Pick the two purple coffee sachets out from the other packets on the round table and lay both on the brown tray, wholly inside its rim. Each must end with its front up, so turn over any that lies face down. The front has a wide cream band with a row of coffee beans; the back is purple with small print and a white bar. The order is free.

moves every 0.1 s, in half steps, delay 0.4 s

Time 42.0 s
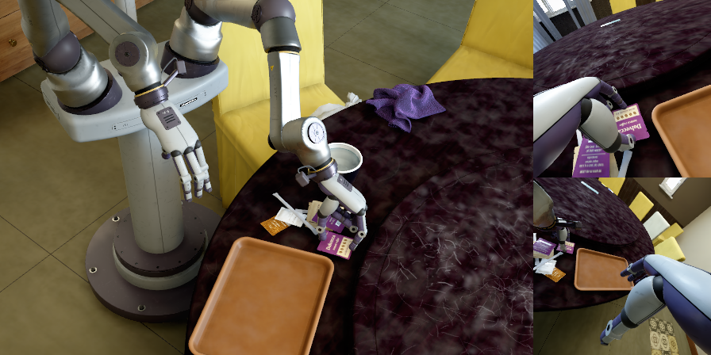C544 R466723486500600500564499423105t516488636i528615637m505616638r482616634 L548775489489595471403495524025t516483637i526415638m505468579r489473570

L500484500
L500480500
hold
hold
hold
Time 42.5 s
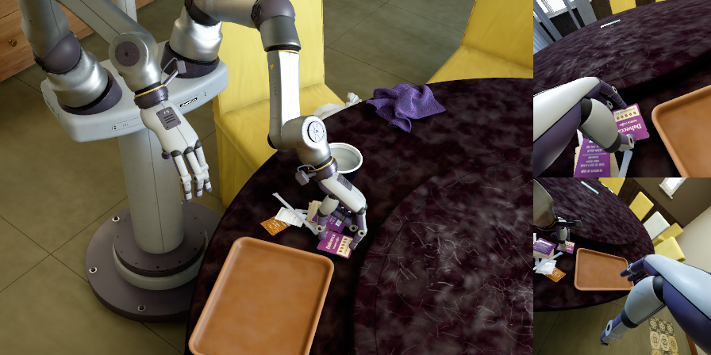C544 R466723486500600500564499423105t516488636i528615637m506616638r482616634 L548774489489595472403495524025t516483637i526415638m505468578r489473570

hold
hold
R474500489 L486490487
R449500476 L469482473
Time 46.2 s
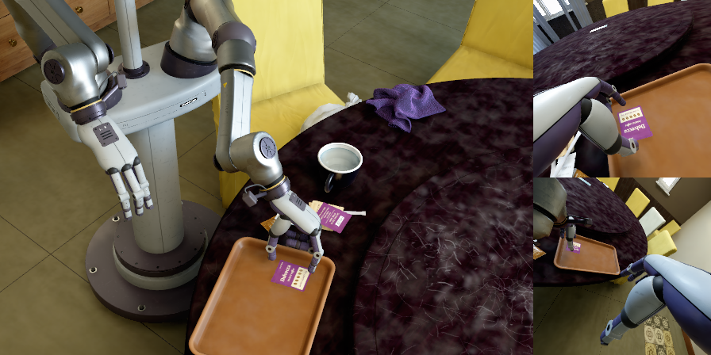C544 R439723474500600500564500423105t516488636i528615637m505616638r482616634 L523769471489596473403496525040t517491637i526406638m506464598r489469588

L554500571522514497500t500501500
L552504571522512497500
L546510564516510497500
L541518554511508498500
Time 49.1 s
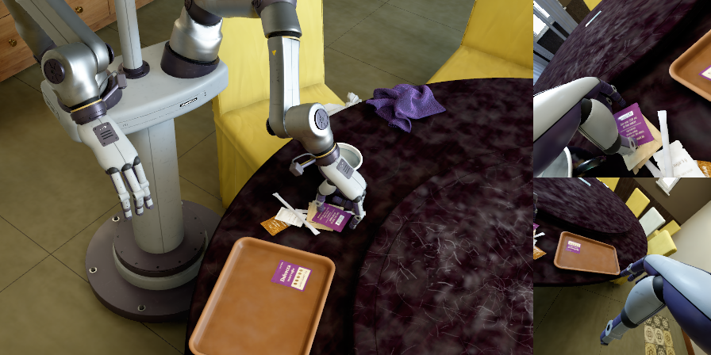C544 R439723474500600500564500423105t516488636i528615637m505616638r482616634 L549776507492600505409491541038t516490637i526408638m506464599r489469589

hold
hold
Lt500499500
hold
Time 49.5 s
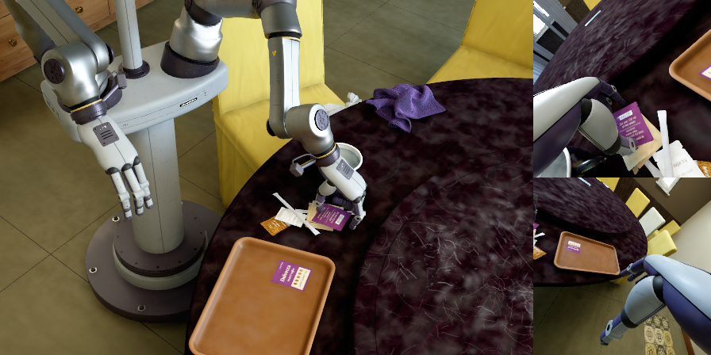C544 R439723474500600500564499423105t516488636i528615637m506616638r482616634 L549776507492600505409490541039t516491637i526408638m506464599r489469589

Lt500497500i500503500
L499502502t500495500i499505500
Li499505500
L497502503t500495500
L497502503t500497500i500503500m500500499r500500499
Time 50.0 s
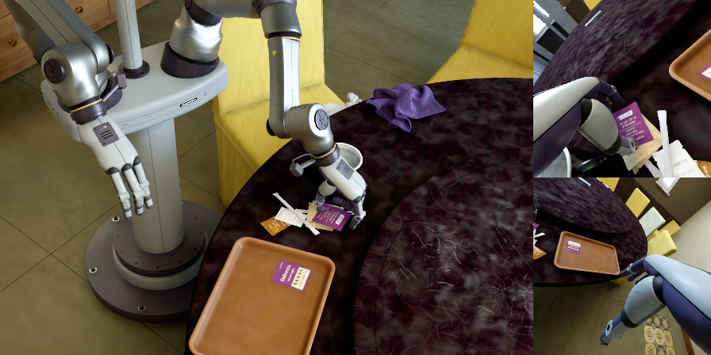C544 R439723474500600500564500423105t516488636i528615637m505616638r482616634 L549776507492600505409491541038t516490637i526408638m506464599r489469589

L497502503t500493500i499507499m500502496r500501496
L497502503t500490500i499511499m500502495r500502495
Li499509499m500502495r500501495
Lt500501500i500495501m500498503r500499503
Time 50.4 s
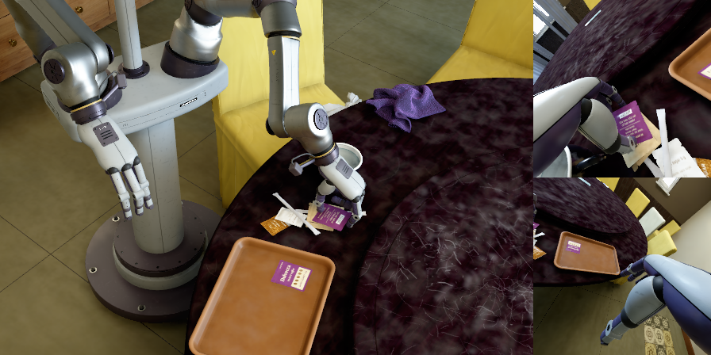C544 R439723474500600500564499423105t516488636i528615637m505616638r482616634 L548776508492600505409490541032t517487637i526413638m505464599r489469589

Lt500504500i501491501
Lt500505500i501491500
Li500498500
Lt500497500i499504500
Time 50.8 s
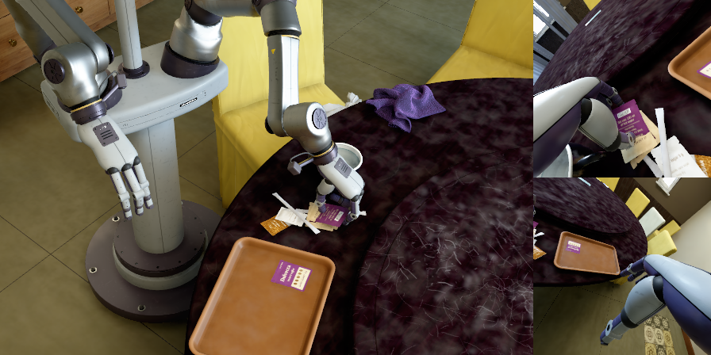C544 R439723474500600500564499423105t516488636i528615637m505616638r482616634 L548776508492600505409490541021t516481637i525421637m505466594r489471583

L497500501498500493500t500495500
L495496502494500487500i499505500
L492496504492500487500t501497500i500503500m500501500
L492496504490500486500t501494499i500507499m500502496r500501496
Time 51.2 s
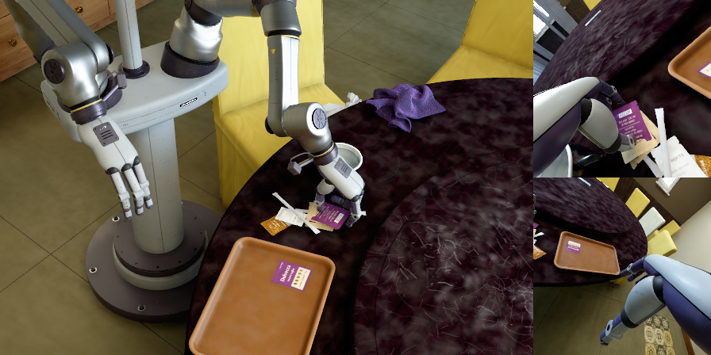C544 R439723474500600500564500423105t516488636i528615637m506616638r482616634 L548776508492600505409490541031t516485637i526412638m505463598r489470588

L494498504490500486500t501490499i499510498m500502495r500502495
L494498504492500487500t500489499i499510498m500502495r500501495
Lt500493499i499506499m500502495r500501495
Lt500504501i501495501m500498505r500498505
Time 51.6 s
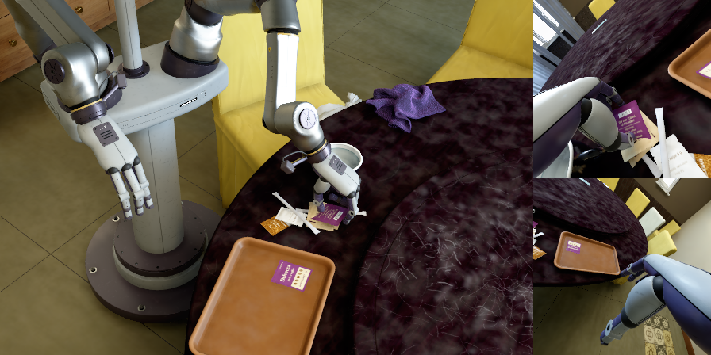C544 R439723474500600500564500423105t516488636i528615637m505616638r482616634 L547775509500600501409500541024t517481637i525417638m506464598r489470588

L500504500t500506501i501493502m500498504
Lt500506501i501494501m500498505
Lm500498504
Lt500499500i500502500m500499502
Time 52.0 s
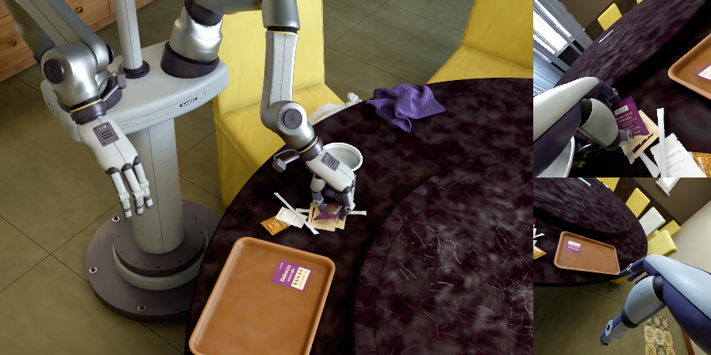C544 R439723474500600500564500423105t516488636i528615637m505616638r482616634 L546774509507600496409508541013t516474636i525424637m505466592r489471581

L499500502t500493499i499508499m500501498r500501498
L497500503t501491499i499509499m500502495r500502495
Lt501491499i500508499m500502495
L501498498t501491499i500507499m500502495r500501495
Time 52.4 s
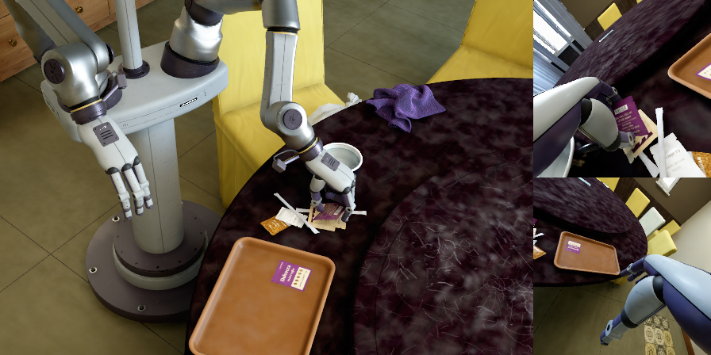C544 R439723474500600500564500423105t516488636i528615637m506616638r482616634 L546774509507600496409508541023t516480637i525417638m505463599r489469588

L503498497m500502495r500501495
L503498497t500492499i499506499m500502495r500501495
Lt500491499i499506499m500502495r500501495
Lt500491498i499507498m500501495r500501495
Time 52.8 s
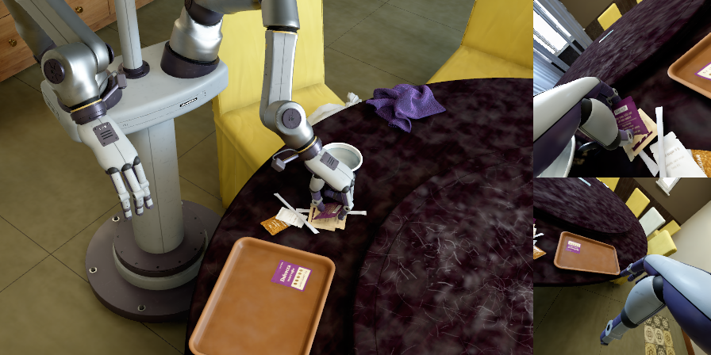C544 R439723474500600500564500423105t516488636i528615637m506616638r482616634 L546774509507600496409508541013t517474636i525424638m505465594r489471584

L502502501498500499500t501489498i500507499m500501495r500501495
Lm500501495r500500496
Lm500501495r500500496
Lm500501495r500499497
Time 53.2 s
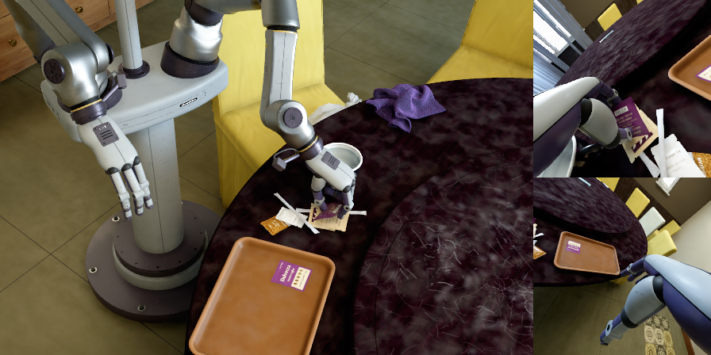C544 R439723474500600500564499423105t516488636i528615637m505616638r482616634 L546773509507600496409508541007t516472636i524428637m505467588r489472577

L500506500t501491498i500506498m500500495
L501506498
L503502499
L503500499i500504499
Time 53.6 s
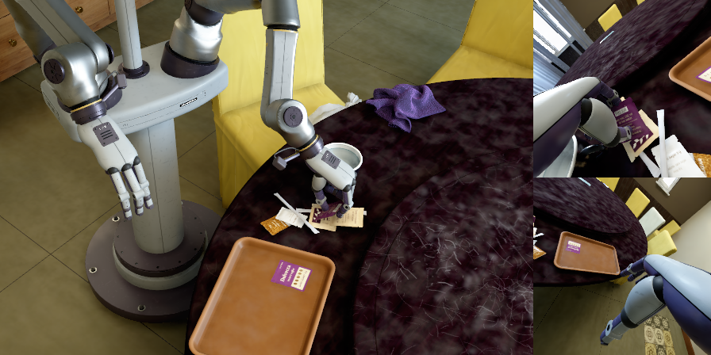C544 R439723474500600500564499423105t516488636i528615637m505616638r482616634 L546773509507600495409509541003t516468636i524431637m505468583r489472571

L503500499t501490498
L503498499t500490498
L503496499
L501494498i500504499
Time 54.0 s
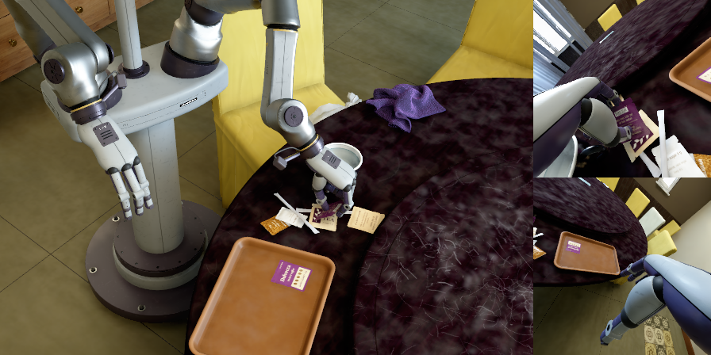C544 R439723474500600500564499423105t516488636i528615637m506616638r482616634 L547772509507600496409508541002t516468636i524433636m506467580r489472571

L500492500i500504499
L497490501i500504499
L495488502i500503500
L492484504t500498500
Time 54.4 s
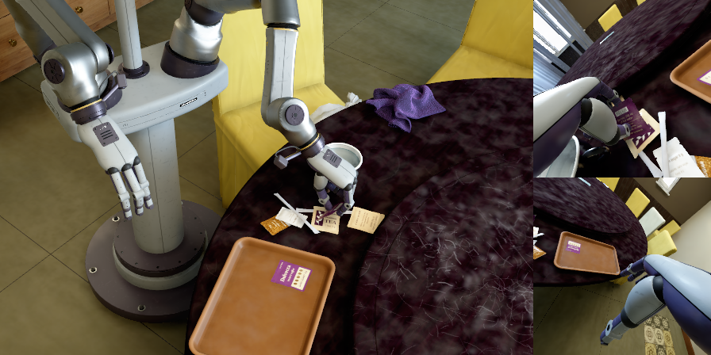C544 R439723474500600500564500423105t516488636i528615637m506616638r482616634 L547771509507600495409509541000t516463635i524434636m505468579r489472571

L489484507t502497500i500503500
L487484508i500503499
L487486508t501497499i500503499
L492488504t499506502i500493502m500496520r500497518
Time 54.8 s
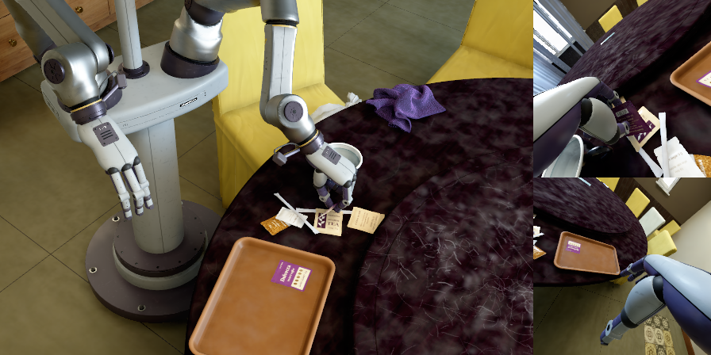C544 R439723474500600500564500423105t516488636i528615637m505616638r482616634 L546769509508600495409509541000t516459634i523438636m505468579r489472571

L497492501t499502501i500496502m500497518r500498516
L500494500t500498500i500502500m500498508r500499507
L500494500t500493498i499507498m500502495r500501495
L500490500t499501501i500498501m500498505r500499503
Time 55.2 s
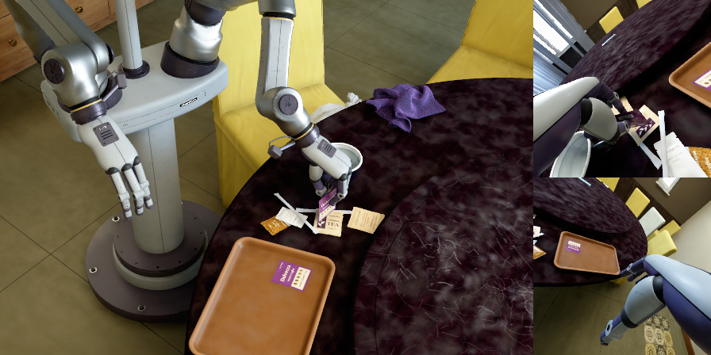C544 R439723474500600500564500423105t516488636i528615637m505616638r482616634 L544766511508600495409509541000t517457634i523440635m505468580r489472571

L500484500i500496502
L500476500t499501501i500498501m500498505r500499505
L500468500t500494498i500505498m500501499r500501498
L500478500t499498500i500501500m500499503r500500501
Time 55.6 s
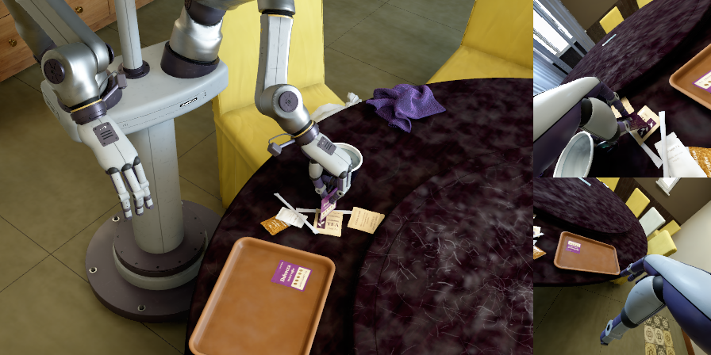C544 R439723474500600500564500423105t516488636i528615637m505616638r482616634 L544764511508600495409509541000t518458635i523440636m505466592r489471582

Lt499497500i500501501
L500500500
Lt499496500i500503501m500500502
Lt499496500i500504500
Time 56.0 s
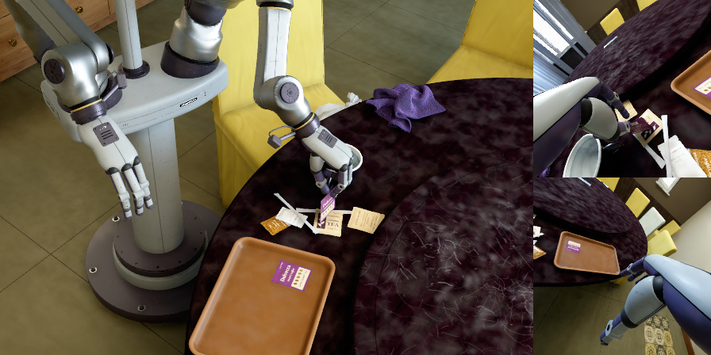C544 R439723474500600500564500423105t516488636i528615637m505616638r482616634 L543758511508600495409509541000t518458636i523439636m505465595r489470586

Lt498504500i500496500
L503502503t499506500i501493500
L504504506
L506506506
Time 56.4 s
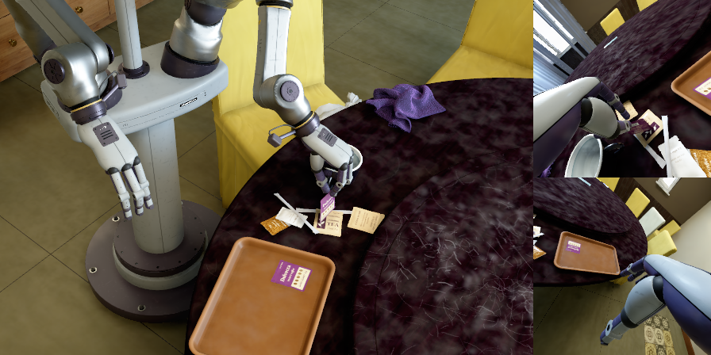C544 R439723474500600500564500423105t516488636i528615637m506616638r482616634 L543758511508600495409509541000t518458637i523440638m505463597r489470588

L504506506
L503508503t499501500
L500510500
L499510497
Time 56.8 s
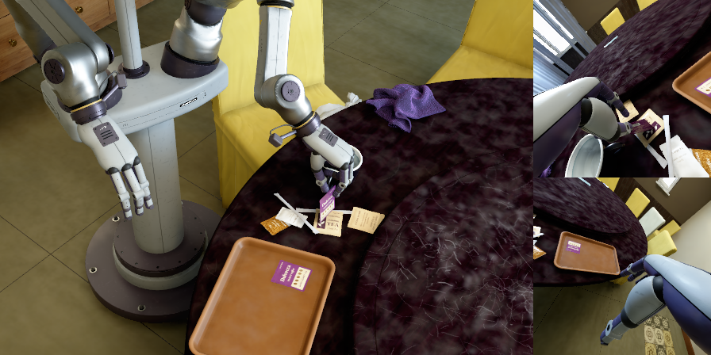C544 R439723474500600500564500423105t516488636i528615637m506616638r482616634 L544759512508600495409509541000t518463637i524435638m506464598r489470588

L497510497
L496510494
L496508494
L497508497
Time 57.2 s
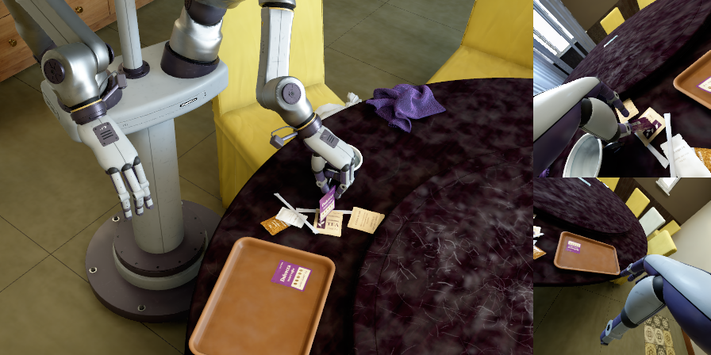C544 R439723474500600500564499423105t516488636i528615637m505616638r482616634 L545761512508600495409509541000t517464637i524434638m506464598r489470588

L498510499
L500510500
L500510500
hold
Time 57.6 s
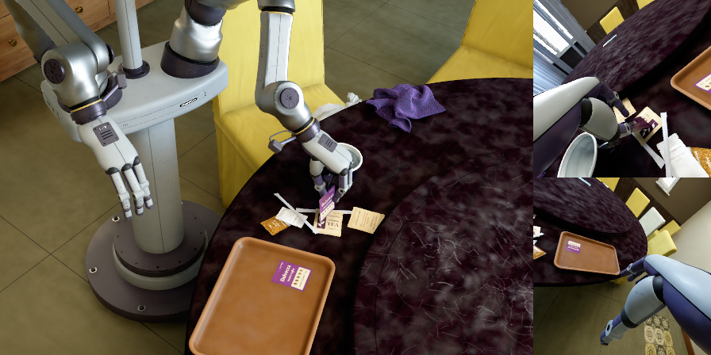C544 R439723474500600500564500423105t516488636i528615637m506616638r482616634 L544763511508600495409509541000t517464637i524434638m505464598r489470588

hold
hold
Lt499494500i499505500
hold
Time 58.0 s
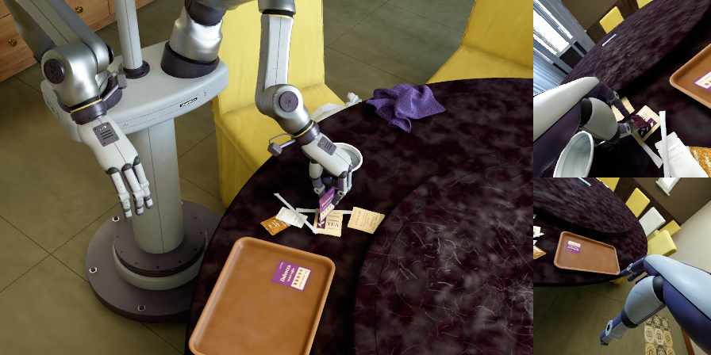C544 R439723474500600500564500423105t516488636i528615637m505616638r482616634 L544765511508600495409509541000t517464637i524434638m505464598r489470588

Lt499494500i499506500
Lt499493499i499506500
Lt499492499i500506500
Lt499493498i500505498m500501498r500500499
Lt499489496i499508496m500502495r500501496
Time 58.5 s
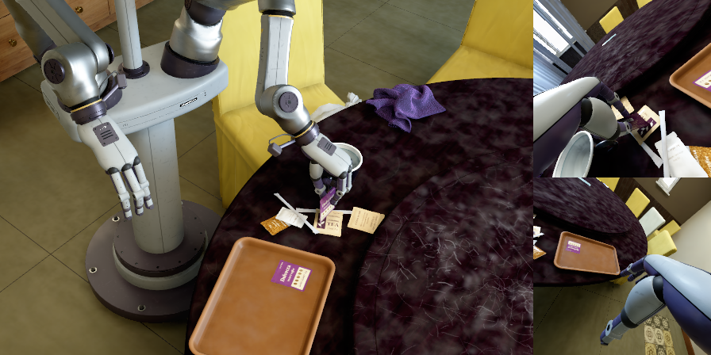C544 R439723474500600500564500423105t516488636i528615637m506616638r482616634 L544765511508600495409509541000t517461638i523438638m505463599r489470588

Lt500487495i499510495r500502495
Lm500502495r500501495
Li499510496m500502495r500501495
Lr500501495
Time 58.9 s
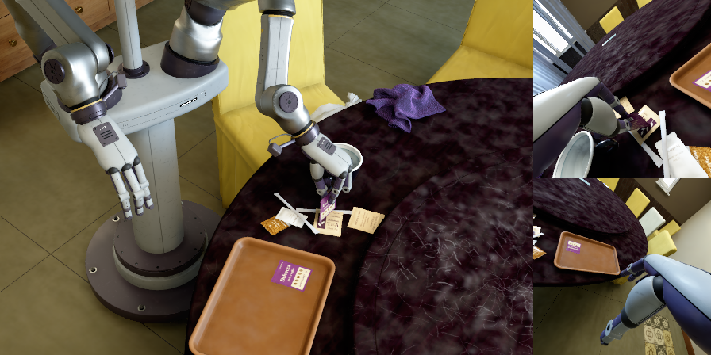C544 R439723474500600500564500423105t516488636i528615637m506616638r482616634 L544765511508600495409509541000t518458638i523442639m505463599r489470588

Lm500502495r500501495
Lm500502495r500501495
L500498500m500502495r500501495
L500492500m500502495r500500495
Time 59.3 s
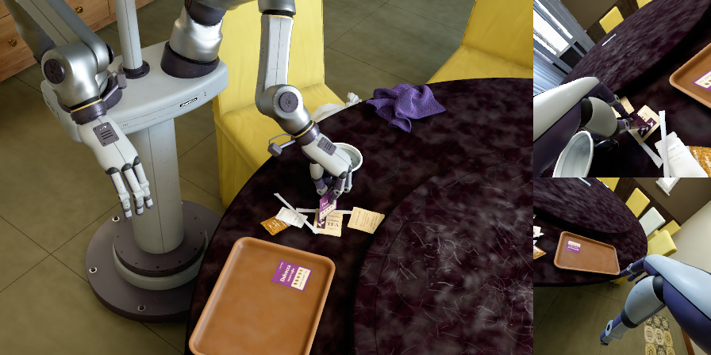C544 R439723474500600500564500423105t516488636i528615637m506616638r482616634 L544765511508600495409509541000t517457637i523443638m505463597r489471582

L500486500
L500480500m500502495r500499497
L500474500
L500470500
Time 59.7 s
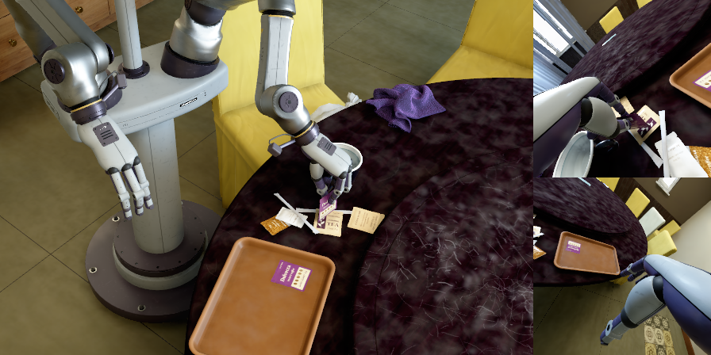C544 R439723474500600500564500423105t516488636i528615637m506616638r482616634 L544765511508600495409509541000t517457637i523443638m505464595r489473575

L500476500m500502495
L500488500
hold
hold
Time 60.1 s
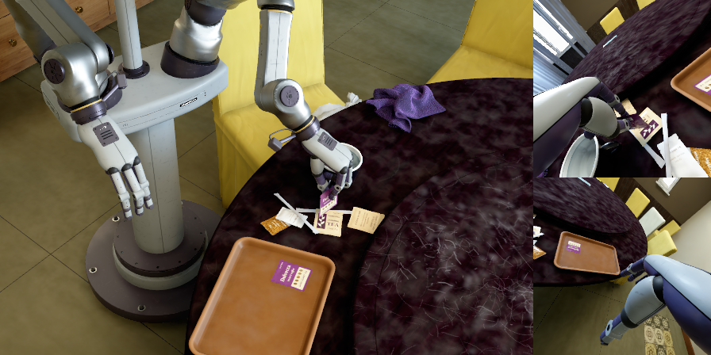C544 R439723474500600500564500423105t516488636i528615637m506616638r482616634 L544761511508600495409509541000t517457637i523443638m505464594r489472571

R481500487 L478498467495508496500m500502495
R460500474 L453494433490518492500
R452500467 L443494421490520492500
R455500470 L446494424490520492500
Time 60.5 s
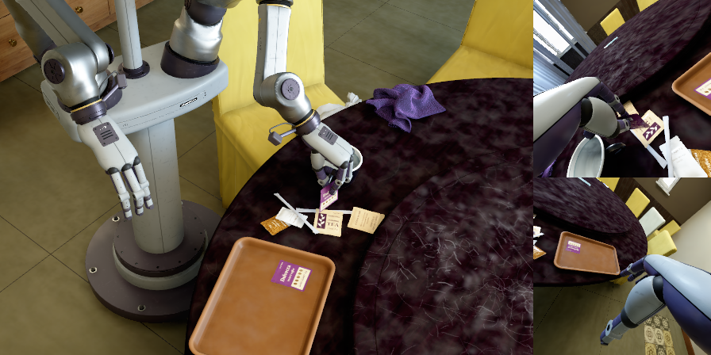C544 R439723474500600500564500423105t516488636i528615637m506616638r482616634 L544757511508600495409509541000t517457637i523443638m506465593r489472571

R455502470 L446498424488520492500i499511496m500502495
R455500470 L447502427487520494500
R455500470 L448506425487522494500
R457498471 L448508425486522491500
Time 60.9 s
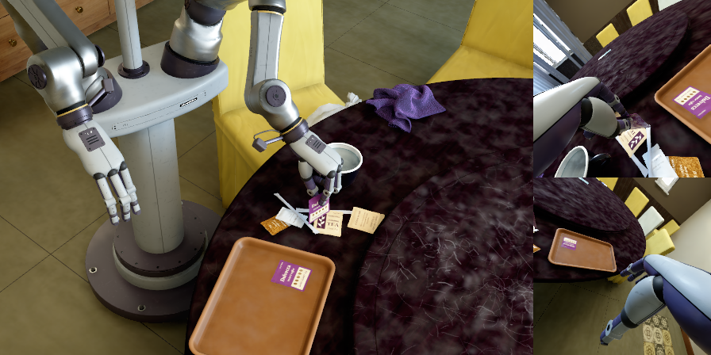C544 R433723470500600500564499423105t516488636i528615637m506616638r482616634 L537756502510599490413514548000t517457637i523443638m505465591r489472571

R473498480 L444512424486520491500m500501495
L444512422487520494500
L446512422487522494500
L448510425486522491500i499511495m500501495
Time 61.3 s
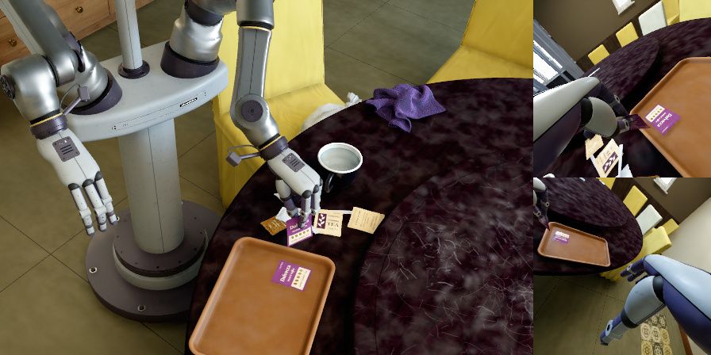C544 R422724462500600500564499423105t516488636i528615637m506616638r482616634 L524756482514597479424524560000t517457637i523443638m505466590r489472571

L453510433488520492500
L463514447489516494500
L478526465492510497500t502489497m500501495
L488536479
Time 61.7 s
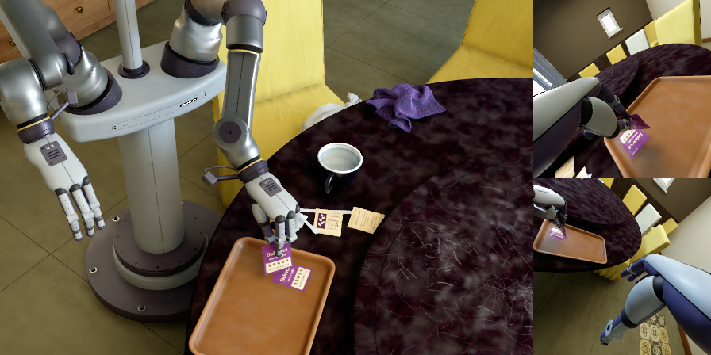C544 R419723460500600500564500423105t516488636i528615637m506616638r482616634 L512759465516594468436534569000t517457637i523443638m506466588r489472571

L495534490
L499524497t501491497i499508497
L503514499502500501500t501497499i500503499m500500499
L503508499506500502500t500501500i500499500m500500501
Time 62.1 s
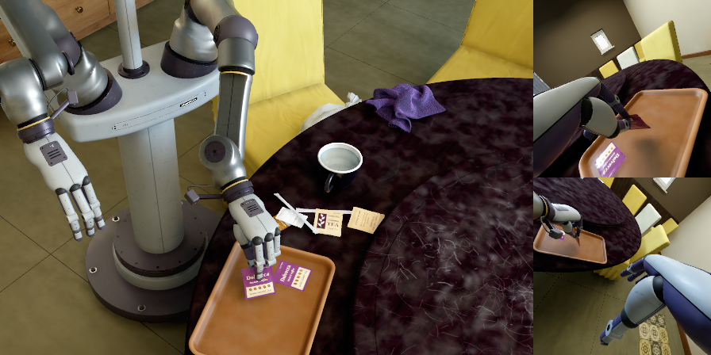C544 R419723460500600499564500423105t516488636i528615637m505616638r482616634 L504762453516590460446542573000t517457637i523443638m505467586r489472571

L499510504509500505500t500501500i500499500
L497514508509500503500t500501500i500498500
L497514509509500503500t500502500i500498500
L497518509509500503500
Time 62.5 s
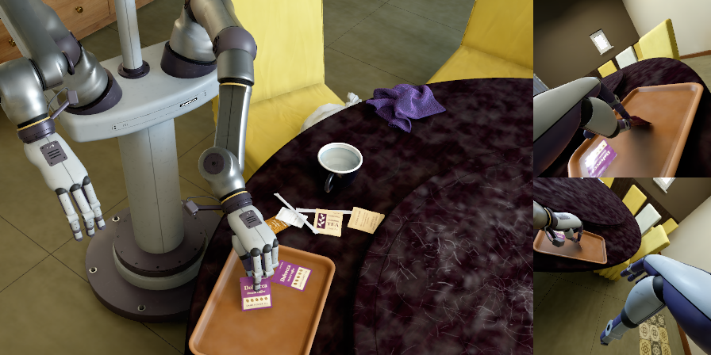C544 R419723460500600499564500423105t516488636i528615637m506616638r482616634 L503767452516590460446541573000t517457637i523443638m505467585r489472571

L498516506509500503500t499506499i500493499m500499504r500500505
L501516503509500503500t499501499i500497500m500499505r500499509
L502516501509500503500t500505498i501492499m500498508r500499510
L502512501508500503500t500504499m500499507r500498509
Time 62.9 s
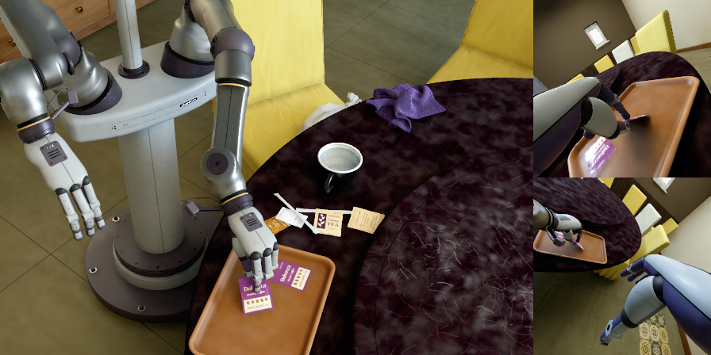C544 R419723460500600499564500423105t516488636i528615637m505616638r482616634 L503770453513593466445535576000t517460638i523440638m506467586r489472571

L499508502509500503500t500508499i501490499m500498507r500499507
L498500506509500503500i501492500r500499506
L497498509t500505501i501494501
L501498511t500505501i500496501m500499501
